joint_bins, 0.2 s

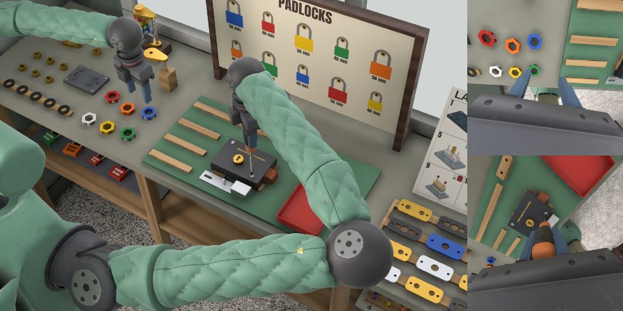R joints -40 118 58 127 115 -88 -82, 567 -294 201, 0 1 -100, -63 -77 0, 29. L joints 100 41 -82 123 -76 98 -106, 593 86 153, 0 0 -100, -16 -99 0, 56. Torso joints 458. Camera -283 -877 1361, 52 39 -76, 54 -84 -6

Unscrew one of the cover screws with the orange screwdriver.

137 131 118 127 131 131 213 2 128 128 128 128 128 128 128 129 127
